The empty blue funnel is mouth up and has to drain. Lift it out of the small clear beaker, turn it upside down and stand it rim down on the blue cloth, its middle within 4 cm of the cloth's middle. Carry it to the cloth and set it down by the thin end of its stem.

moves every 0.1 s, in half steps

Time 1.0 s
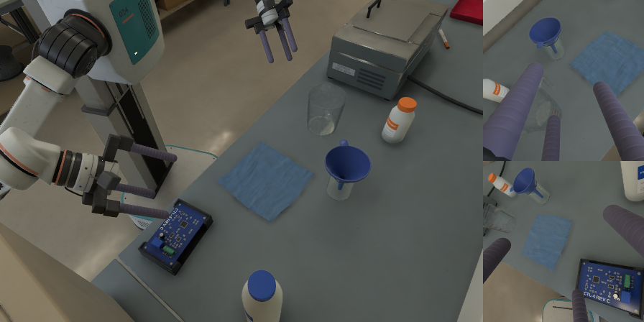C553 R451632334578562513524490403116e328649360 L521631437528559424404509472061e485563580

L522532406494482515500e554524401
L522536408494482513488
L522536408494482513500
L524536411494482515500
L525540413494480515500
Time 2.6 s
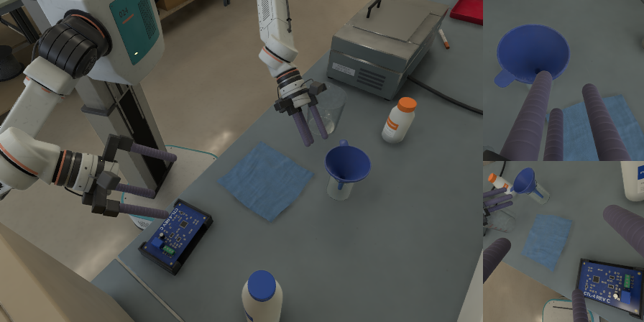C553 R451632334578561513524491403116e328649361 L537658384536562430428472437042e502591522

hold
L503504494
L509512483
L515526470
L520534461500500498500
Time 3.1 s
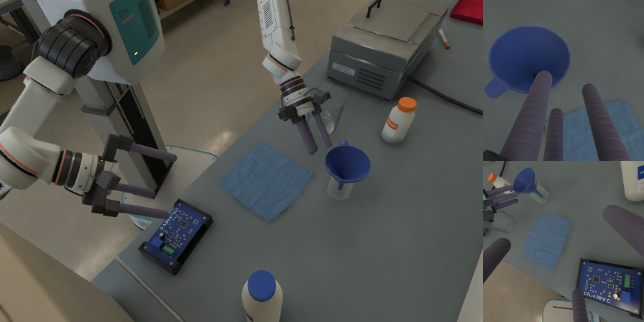C553 R451632334578561513524490403116e328649361 L540663378536562430428472437042e501594517

L523536457
L520534461
L517526470
L513518480
L508512487
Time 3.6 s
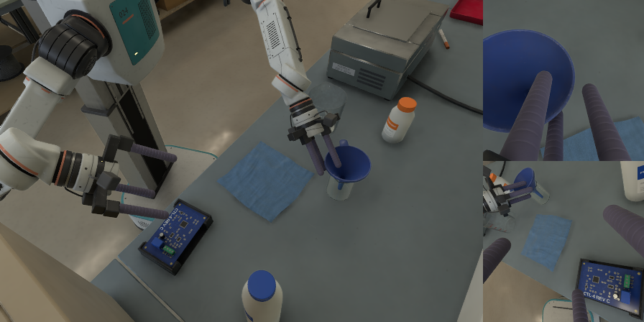C553 R451632334578561513524491403116e328649361 L545671369536562431427472437042e498603505

L503506492
hold
hold
hold
L497498504500500500466
hold
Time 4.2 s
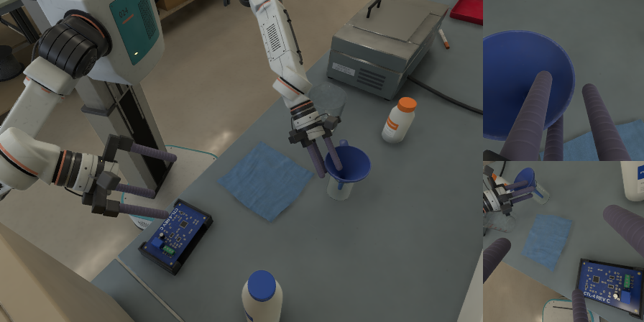C553 R451632334578561513524491403116e328649361 L546672368536562430427472437042e497604504

hold
hold
hold
hold
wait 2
L497494506
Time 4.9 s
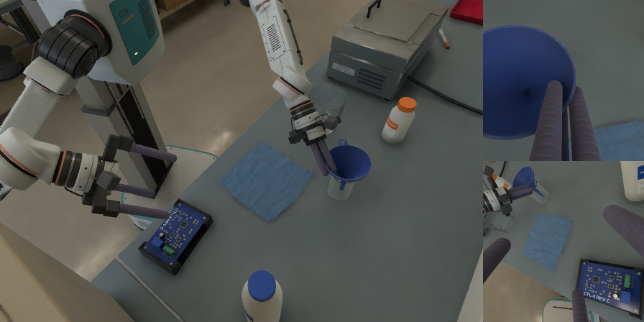C553 R451632334578561513524491403116e328649361 L546672368536562431427472437011e497604504

hold
hold
hold
R503496505502502500493 L497482504
R511494506504502501485 L497462504
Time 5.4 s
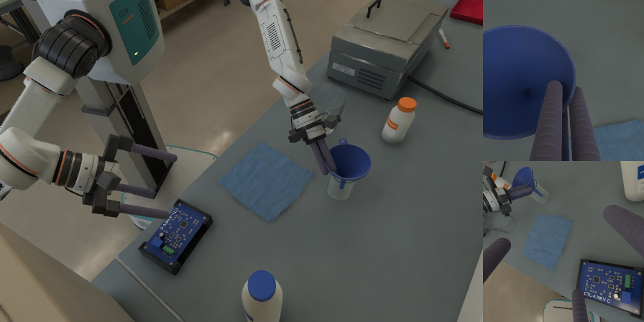C553 R451632334578561513524491403116e328649360 L546670368536562430427472437011e497603504

R525492508506504501500 L497434504
R535490509508506501482 L499414504498498502500
R539490510508506501500 L509406505496494512500
R541490512510506503492 L516412504493490521500
R543490513510506503500 L522422503490486527500
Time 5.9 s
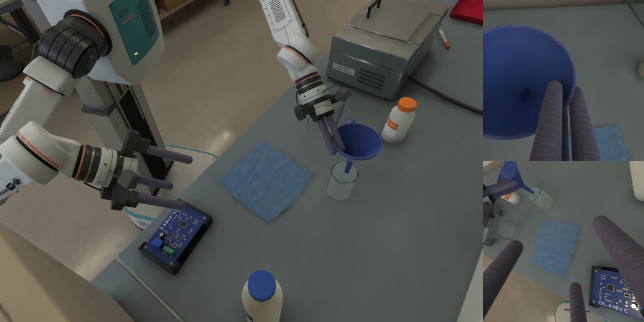C553 R461630336577562514519499402087e334644354 L548649369534563430433464435011e497594507

R543490511510506502493 L524434504490484529500
R543490511510508502500 L520444503489484531500
R541492512508508501492 L514452500489484531500
R541492512508506501500 L510458498490482529500
R541492510508506501493 L507464497490482529500
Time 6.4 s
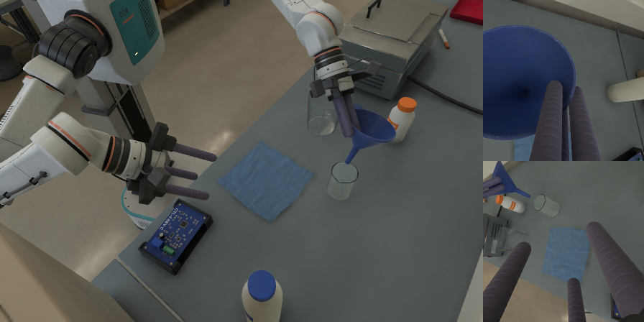C553 R473629339576563515513509401072e341637347 L553635368527565429458441431011e496593504

R541492510510506502500e522460477 L505470497490484529500
R543492513510506502493e518450476 L502476498490484529500
R543494513508506501500e519454479 L502478498487482530500
R543494513508506501492e525458480 L502480500487484530500
R543494513510506500500 L500482500489484531500
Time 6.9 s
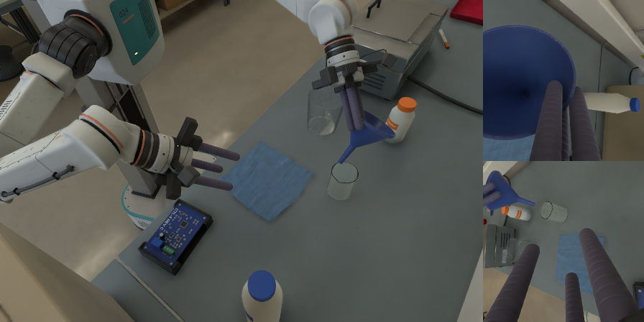C553 R486627341576563517507518402051e347626341 L555628367519564426489426434011e495594501

R543496513510506502493 L498484500490484529500
R541496512508506501500 L498486500490484529500
R543496513508506501500 L498486502489482531500
R543498513510506502500 L495490503489482531500
R541498512510506502500 L495490505489484531500
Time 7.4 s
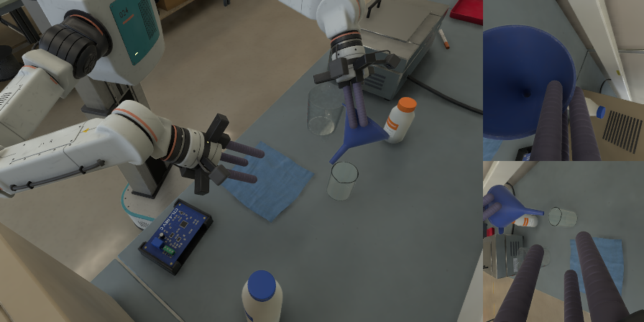C553 R498627344575563518501527404044e355612337 L555625366513561422522421442011e494596499

R541500512510508502500 L493492505489484531500
R541500512510508502500 L491494505490484529500
R541502512510508502500 L487496504490484529500
R540504514510506502500 L487498504489484531500
R540506514510506502500 L485500506489484531500
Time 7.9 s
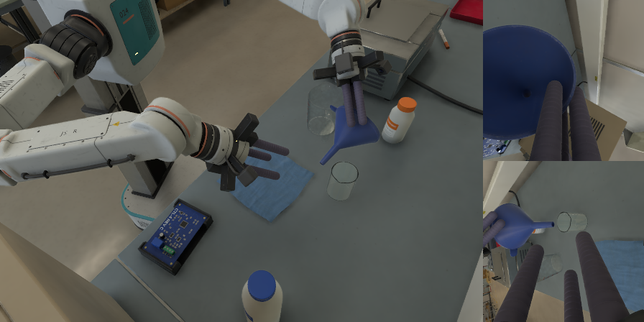C553 R510629347575563520494536407044e364598335 L553625366509556418552427456011e496598502

R539508512512508502500 L485500506489484531500
R536510514512508502500 L483500505489484531500
R534512513510508502500 L483504505489484531500
R530512513510508502500 L485508508490486527500
R525510510510506502500 L490508511490488523500
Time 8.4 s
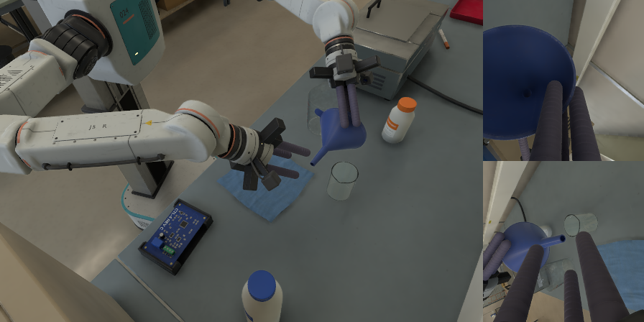C553 R521633349575563521486546412044e374588336 L550626366506550414577442472011e499602509

R515508508506504501500 L493506509494492515500
R505504505504502501500 L493502505497494510500
R500500502 L493498503
R498498502
hold
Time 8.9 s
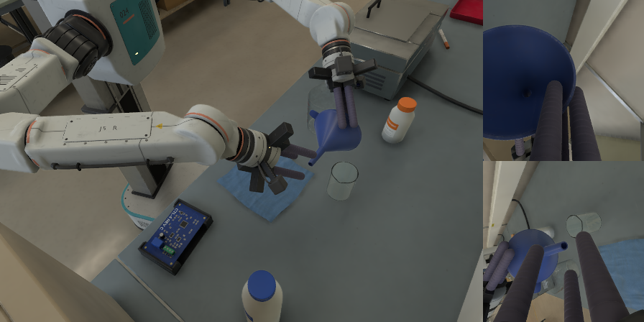C553 R524634350575563522484549414044e377587336 L549628367506548412583449478011e500604511

hold
hold
hold
R497496506
R495494507
hold
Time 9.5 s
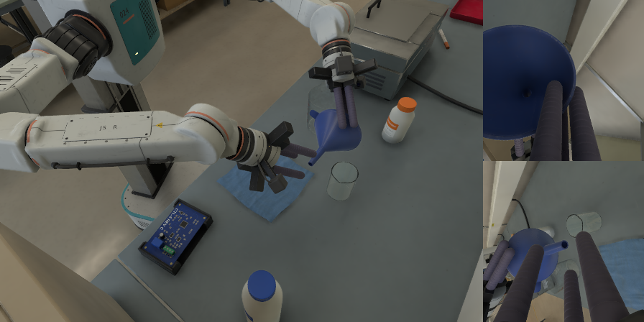C553 R524634350575563522484549414044e377587336 L549628367506548412583448478011e500604511

hold
R499498504500502500497
R507504507
R517510511500500500496
R528520514500500500500
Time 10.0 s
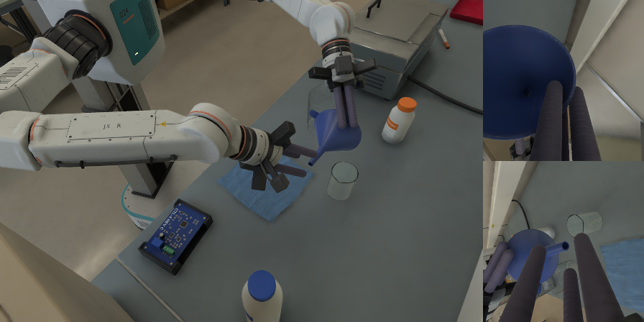C553 R525635351575563522483549415039e379586336 L549628367506548412583448478011e500604511

R534526517502502500500
R532524515
R524518512500500500496
R515510508
R507504505
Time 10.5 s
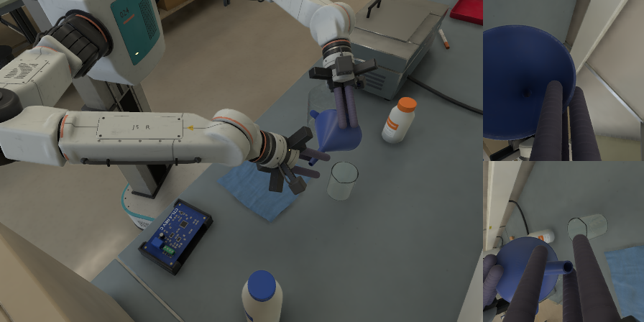C553 R534642354575563522483550415035e388584338 L549628367506548412583448478011e500604511

hold
hold
hold
R497498504500500498479
L497498504
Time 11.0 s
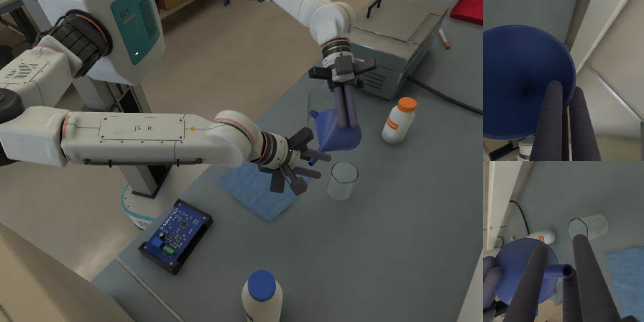C553 R534642354575562522483550415030e389584338 L549628367506548412583448478011e500604511

hold
hold
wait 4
L497496504500500500531
hold
hold
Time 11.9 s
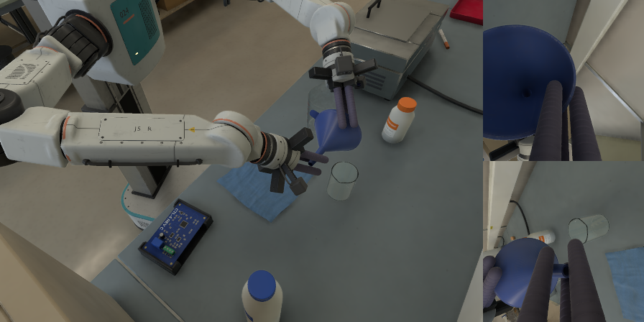C553 R534642354575562522483550415020e389584337 L549628367506548412583449478018e500604511

L497498504
hold
hold
L496492512
L494484525
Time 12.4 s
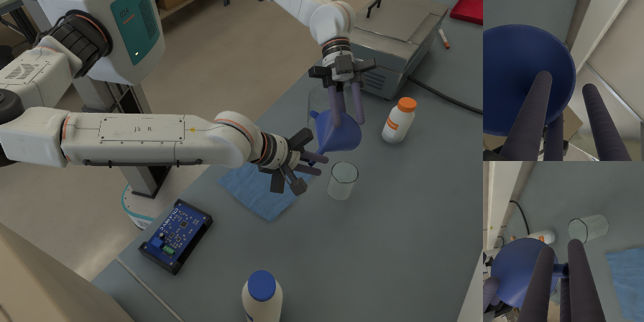C553 R534643354575562522483550415020e389584337 L549627368506548412583449478042e500604512

L494472550e513480545
L493460572
L493454584
L492456582
L494464566
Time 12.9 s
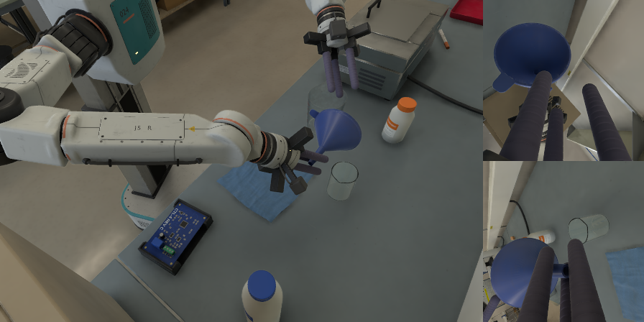C553 R534642355575562522483550415020e389584337 L547617387507548412583448478042e504597532

L495476544
L496486524
L497492510
hold
hold
hold
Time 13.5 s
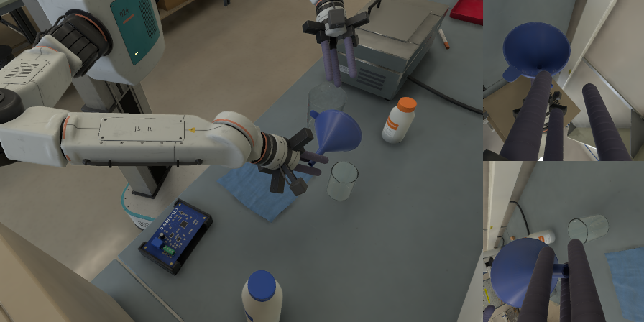C553 R534642354575562522483550415020e389584337 L547614391506548412583449478042e505595538

R493498509494498501500
R487500516488496502500
R478506527481494505500
R470510536474490508500
R468512538468488509500
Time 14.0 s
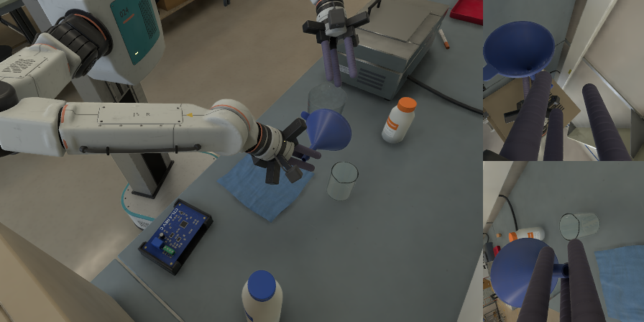C553 R530644359572568517486537408020e388579339 L547614391506548412583449478042e505595538

R468514538466486509500
R468516536468486511500
R469516534468486511500
R471516530466486509500
R473516530466488509500
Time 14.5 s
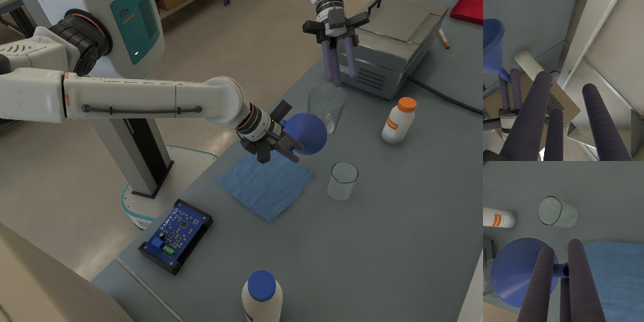C553 R522649368564577503498506400020e390568344 L547614391506548412583449478042e505595538

R473518528468488509500e533450533
R474518526468486509500e537452536
R476518525466486509500e537458534
R478518525466488509500
R478520523468488509500
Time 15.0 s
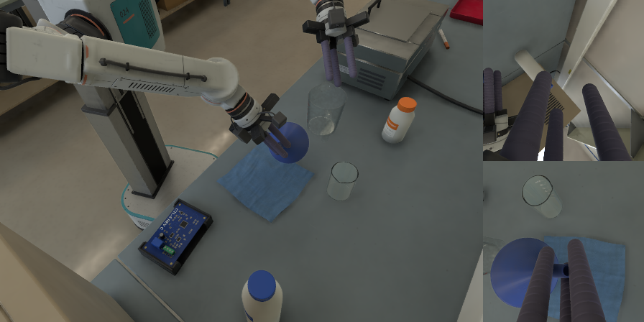C553 R515655374558580485511474404020e398555353 L547614391506548412583449478042e505595538

R481520519468486509500
R483522518468486509500
R483522518468486509500
R483522516466486509500
R486522514466488509500
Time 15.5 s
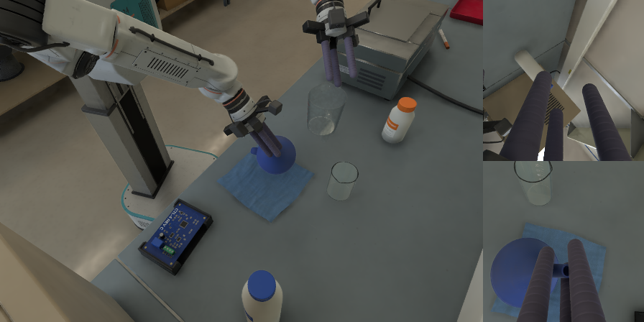C553 R511661378555577468526448419020e411547364 L547614391506548412583449478042e505595537

R488524512466488509500
R488524510468486509500
R489524508468486509500
R491522507469488507500
R493520505475490506500
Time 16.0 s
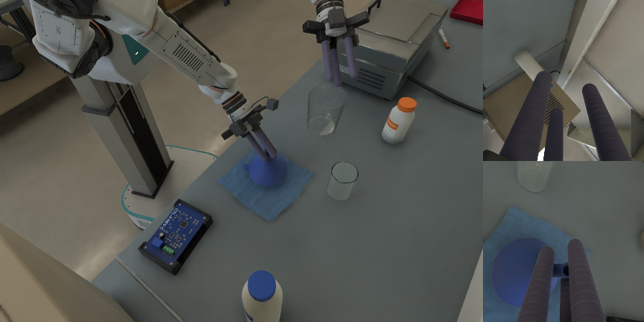C553 R509668381554570453539430440020e427544380 L547614391506548412583449478042e505595537

R495516503479492505500
R496510501485494504500
R496504501491496503500
hold
hold
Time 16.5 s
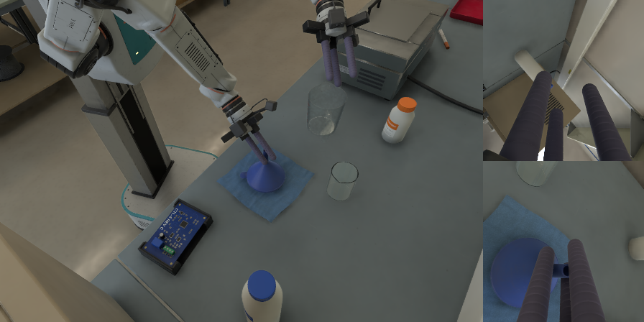C553 R508672381554565446545424454020e434544387 L547614391506548412583449478042e505595538

hold
hold
hold
R500500500
hold
R498498500
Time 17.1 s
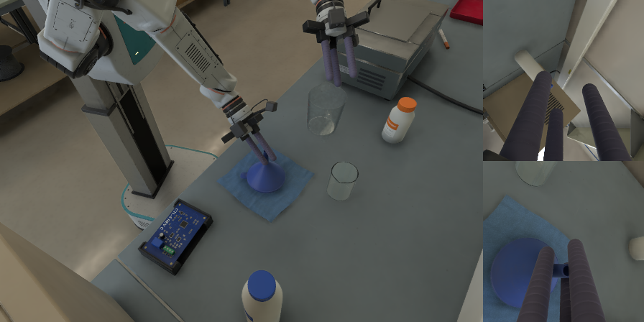C553 R508672381554565446545424453020e434545387 L547614391506548412583449478042e505595538

hold
hold
hold
R498502502
R498508502
R498508502
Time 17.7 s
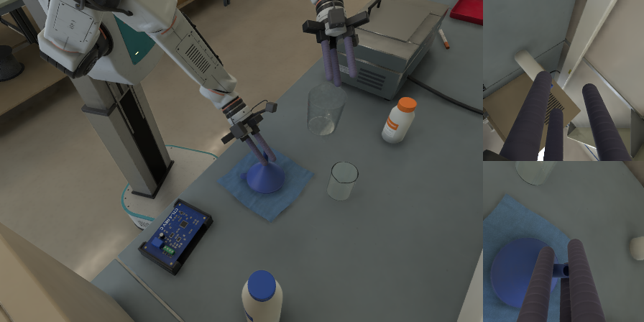C553 R508673381554565446545424453020e435545386 L547614391506548412583449478042e505595538

R500506500
R500506500
R498504502
R498502502
R498502502
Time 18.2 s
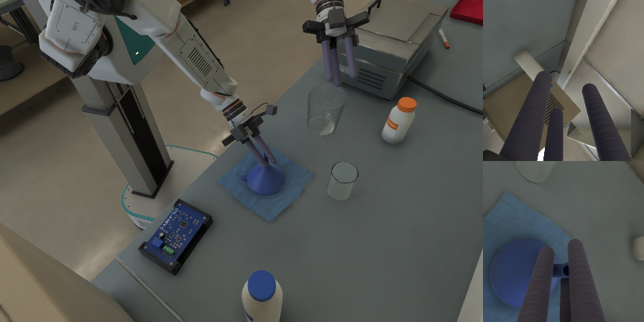C553 R508675380554565446545424453020e436547386 L547614391506548412583449478042e505595538

R498502502
R498502502
hold
hold
hold
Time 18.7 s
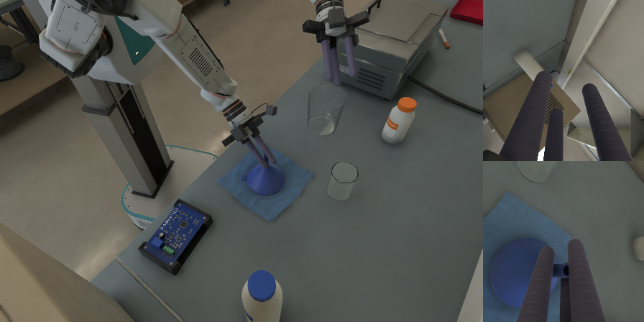C553 R508675381554565446545424454020e437547386 L547614392506548412583449478042e505595538

R498498500
hold
hold
L498498502
R498502502500500500530
hold
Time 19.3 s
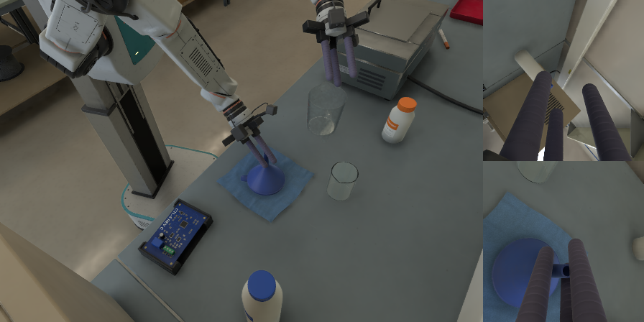C553 R508675381554565446545424454030e436547387 L547614391506548412583449478042e505595537

R498500500
hold
R498496502
R493492505
R488484510
